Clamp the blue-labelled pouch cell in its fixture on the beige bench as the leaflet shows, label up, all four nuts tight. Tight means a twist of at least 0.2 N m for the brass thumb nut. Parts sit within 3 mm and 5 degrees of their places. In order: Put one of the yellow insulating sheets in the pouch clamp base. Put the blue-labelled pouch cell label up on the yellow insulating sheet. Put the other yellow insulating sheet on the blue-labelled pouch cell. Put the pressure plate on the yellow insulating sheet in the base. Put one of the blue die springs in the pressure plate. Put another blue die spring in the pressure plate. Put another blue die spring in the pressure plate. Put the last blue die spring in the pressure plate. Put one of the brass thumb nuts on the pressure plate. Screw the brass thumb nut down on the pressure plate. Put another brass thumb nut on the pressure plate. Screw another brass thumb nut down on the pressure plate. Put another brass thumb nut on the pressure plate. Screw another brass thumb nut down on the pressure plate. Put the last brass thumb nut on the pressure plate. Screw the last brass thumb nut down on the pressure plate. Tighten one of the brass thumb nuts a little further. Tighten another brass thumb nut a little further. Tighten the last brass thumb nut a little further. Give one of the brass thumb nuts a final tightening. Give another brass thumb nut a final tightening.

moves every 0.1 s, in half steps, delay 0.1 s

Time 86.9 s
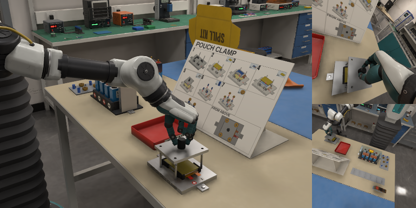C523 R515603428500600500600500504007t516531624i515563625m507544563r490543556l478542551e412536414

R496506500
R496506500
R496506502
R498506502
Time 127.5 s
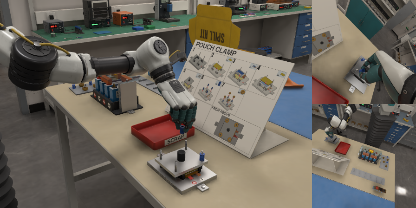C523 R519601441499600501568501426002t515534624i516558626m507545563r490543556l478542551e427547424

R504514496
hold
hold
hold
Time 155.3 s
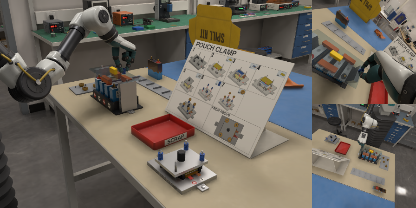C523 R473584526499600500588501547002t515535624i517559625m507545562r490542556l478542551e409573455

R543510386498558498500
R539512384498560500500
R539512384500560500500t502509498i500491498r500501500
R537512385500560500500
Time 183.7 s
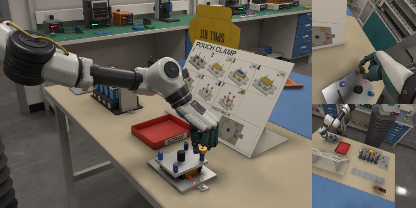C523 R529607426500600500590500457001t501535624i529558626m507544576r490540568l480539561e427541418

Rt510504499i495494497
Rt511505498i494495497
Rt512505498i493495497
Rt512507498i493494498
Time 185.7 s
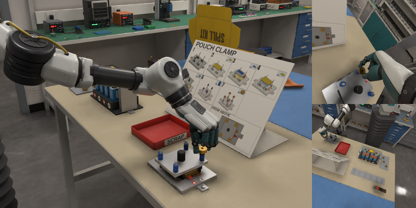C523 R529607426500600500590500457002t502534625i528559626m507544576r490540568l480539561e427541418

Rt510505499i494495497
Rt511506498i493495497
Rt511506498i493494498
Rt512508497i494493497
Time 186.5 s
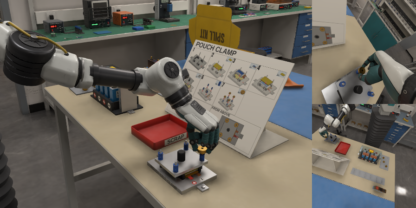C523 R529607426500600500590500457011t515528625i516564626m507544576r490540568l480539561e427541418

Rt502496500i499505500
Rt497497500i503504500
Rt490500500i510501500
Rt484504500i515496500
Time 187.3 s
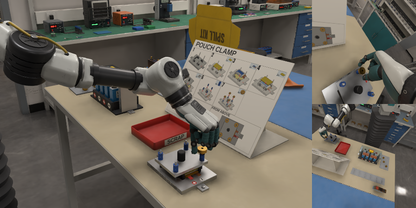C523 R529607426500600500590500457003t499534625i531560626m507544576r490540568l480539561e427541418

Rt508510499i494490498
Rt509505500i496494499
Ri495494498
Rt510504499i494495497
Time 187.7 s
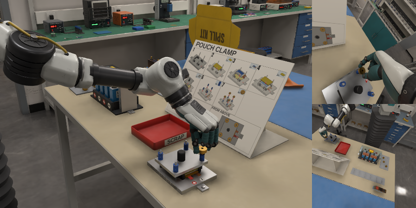C523 R529607426500600500590500457002t502534625i529559626m507544576r490540568l480539561e427541418

Rt511505498i493495497
Rt512506498i493494497
Rt512507497i494494497
Rt511508497i494493497
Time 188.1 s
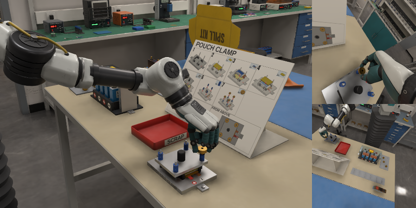C523 R529607426500600500590500457009t509530625i521563626m507544576r490540568l480539561e427541418

Rt510509497i495492497
Ri497491498
Rt503498500i498503500
Rt502495500i499506500
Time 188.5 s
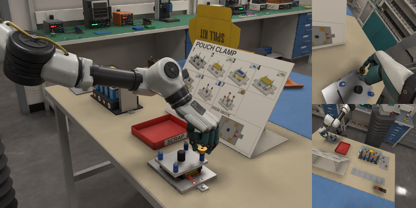C523 R529607426500600500590500457011t516528625i515564626m507544576r490540568l480539561e427541418

Rt499496500i501505500
Rt493498500i507503500
Rt486503500i513497500
Rt484507500i516493500
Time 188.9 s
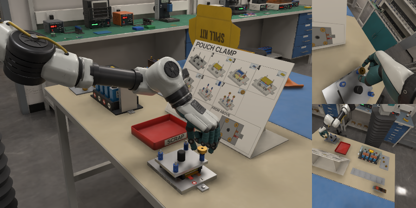C523 R529607427500600500590500457017t509525625i522569626m507544576r490540568l480539561e428541418

Rt489509500i511492500
Rt497509500i502492500
Rt505510499i495490498
Rt508510499i493489498
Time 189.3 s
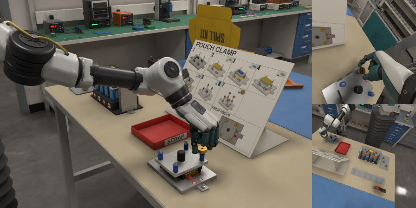C523 R529607426500600500590500457002t500535625i530558626m507544576r490540568l480539561e427541418

Rt509506499i496493498
Ri496494498
Rt510504499i495495497
Rt510505499i494495497
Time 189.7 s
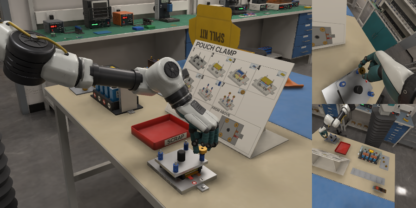C523 R529607426500600500590500457003t503534624i528559626m507544576r490540568l480539561e427541418

Rt511505498i493495497
Rt511506498i493494498
Rt511508498i493493498
Rt510509498i494492498
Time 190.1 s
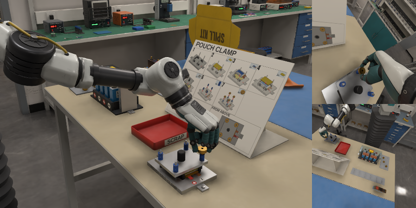C523 R529607426500600500590500457009t510529625i520563626m507544576r490540568l480539561e427541418

Rt509510497
Rt505499500i498502500
Rt503496500i499505500
Rt501496500i500505500
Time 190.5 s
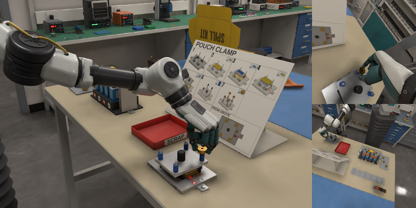C523 R529607426500600500590500457013t516527625i515566626m507544576r490540568l480539561e427541418

Rt495497500i504503500
Rt488501500i511499500
Rt484505500i515495500
Rt486508500i514493500
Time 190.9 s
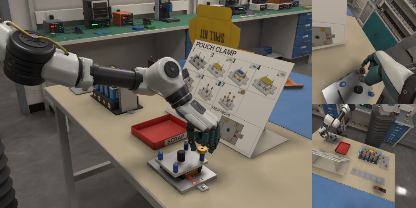C523 R529607426500600500590500457015t506526625i525567626m507544576r490540568l480539561e427541418

Rt494509499i506492499
Rt502510499i498491498
Rt508511499i494489498
Rt509506500i494492498
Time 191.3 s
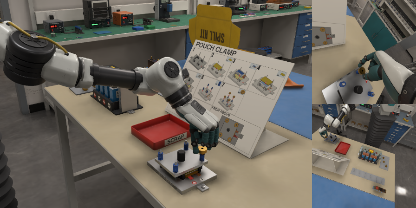C523 R529607426500600500590500457001t501535624i530558625m507544576r490540568l480539561e427541418

hold
Rt509504500i495495498
Rt510505499i495495498
Rt511505498i494495497
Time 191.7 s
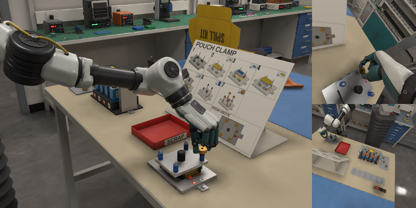C523 R529607426500600500590500457004t503533625i527560626m507544576r490540568l480539561e427541418

Rt511506497i493494497
Rt512507497i493494497
Rt511508498i494493498
Rt510510498i496492498
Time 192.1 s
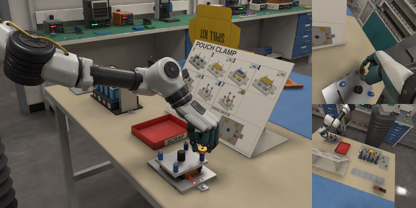C523 R529607426500600500590500457010t512529624i519563626m507544576r490540568l480539561e427541418

Rt505500500i496501500
Rt503497500i498504500
Rt502496500i499505500
Rt498497500i502504500
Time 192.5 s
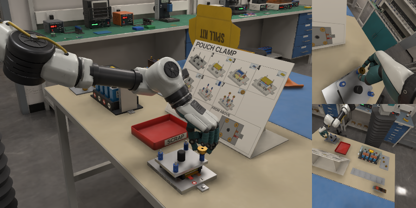C523 R529607426500600500591500457015t516526625i515567626m507544576r490540568l480539561e427541418

Rt491499500i508501500
Rt485504500i514496500
Rt484508500i515493500
Rt490509499i509492499
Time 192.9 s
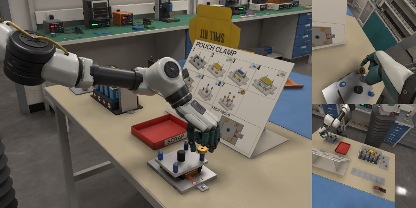C523 R529607426500600500590500457012t502527625i529565626m507544576r490540568l480539561e427541418

Rt499509499i501491499
Rt507510499i495490498
Rt509509499i494490498
Rt509505500i495494498
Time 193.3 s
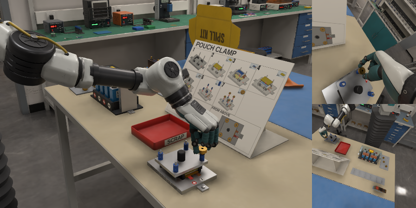C523 R529607426500600500590500457000t501536624i529557626m507544576r490540568l480539561e427541418

Rt509504500
Rt510504500i495495498
Rt511505499i494495498
Rt512505498i493495497
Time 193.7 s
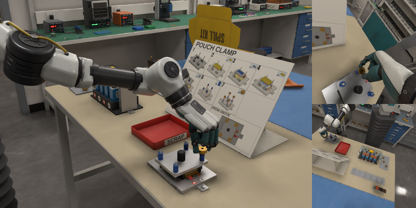C523 R529607426500600500590500457004t504533625i526560626m507544576r490540568l480539561e427541418

Rt512506497i493494497
Rt511508497i493493497
Rt510509497i494492497
Ri497491498
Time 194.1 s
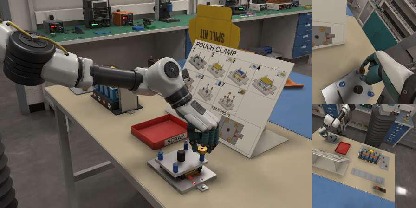C523 R529607426500600500590500457010t513528625i517563626m507544576r490540568l480539561e427541418

Rt504499500i498503500
Rt502496500i499505500
Rt500496500i500505500
Rt494497500i505503500
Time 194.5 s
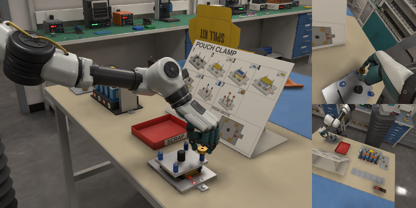C523 R529607427500600500591500457016t516525625i515568626m507544576r490540568l480539561e427541418

Rt487502500i512499500
Rt484506500i516494500
Rt488509500i512492500
Rt496509500i505491500
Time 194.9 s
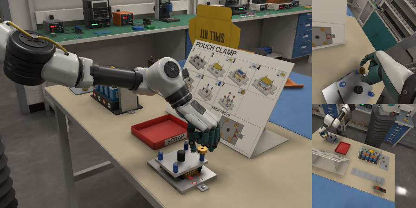C523 R529607426500600500590500457010t500529625i531564626m507544576r490540568l480539561e427541418

Rt504510499i497490498
Rt508511499i493489498
Rt509506500i495493498
Ri495495498
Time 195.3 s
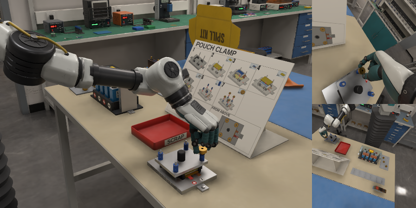C523 R529607426500600500590500457001t501535625i529557626m507544576r490540568l480539561e427541418

Rt509505499
Rt510505498i494495497
Rt511505498i493495497
Rt512506498i493494498
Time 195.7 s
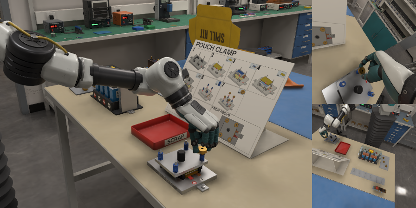C523 R529607426500600500590500457006t505532625i525561626m507544576r490540568l480539561e427541418

Rt511507498i493493498
Rt510509497i494492497
Rt509510497i496491497
Rt504500500i497502500
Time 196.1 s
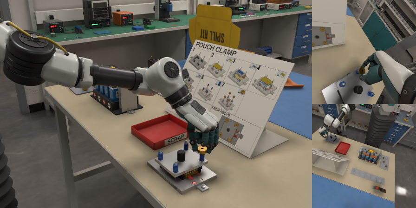C523 R529607426500600500590500457011t514528625i516564626m507544576r490540568l480539561e427541418

Rt503497500i499504500
Rt501496500i499506500
Rt497497500i503504500
Rt490500500i510501500
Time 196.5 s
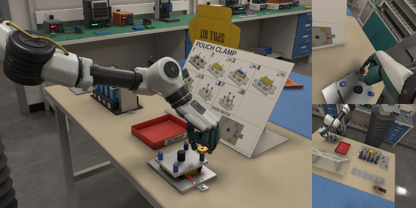C523 R529607426500600500590500457017t516525625i515569626m507544576r490540568l480539561e427541418

Rt484505500i515495500
Rt485508500i515492500
Rt492509500i508492500
Rt501510499i499491499
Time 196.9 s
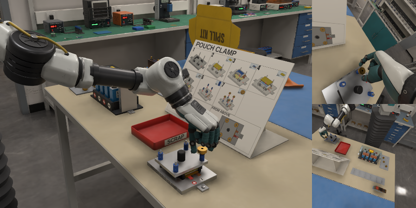C523 R529607426500600500590500457008t498531625i532562626m507544576r490540568l480539561e427541418

Rt508511499i494489498
Rt508509498i493490497
Rt508505500i495494498
Rt509504500
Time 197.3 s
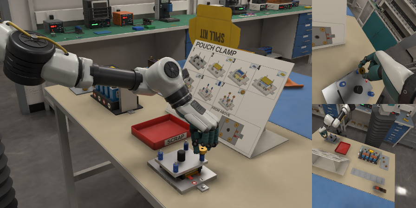C523 R529607426500600500590500457001t501535624i528558626m507544576r490540568l480539561e427541418

Rt510504499i495495497
Rt511505498i494495497
Rt512505498i493495497
Rt512507498i493494498
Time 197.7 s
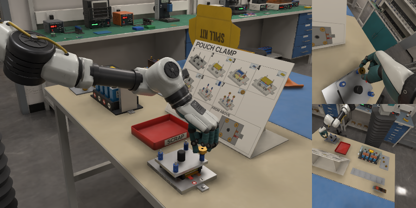C523 R529607426500600500590500457007t506531624i523562626m507544576r490540568l480539561e427541418

Rt511508498i494493498
Rt510509498i495492498
Rt508510497
Rt504498500i498503500
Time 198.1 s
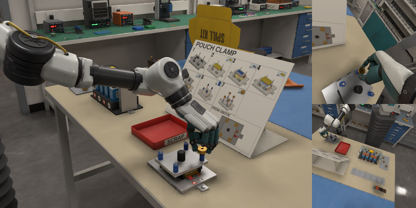C523 R529607426500600500590500457011t515528625i515564626m507544576r490540568l480539561e427541418

Rt502495500i499505500
Rt499496500i501505500
Rt493498500i507503500
Rt486503500i513498500
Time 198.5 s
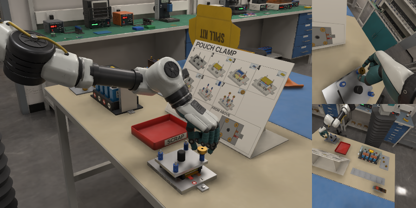C523 R529607427500600500590500457017t514524625i517569626m507544576r490540568l480539561e427541418

Rt483507500i515493500
Rt489509499i511492499
Rt498510499i503491499
Rt506510499i496490498
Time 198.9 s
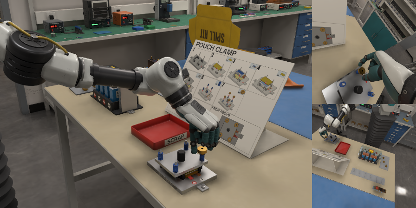C523 R529607426500600500590500457005t499533625i532561626m507544576r490540568l480539561e427541418

Rt508510499i493489498
Rt509506500i495494499
Rt508505500
Rt509504499i495495497
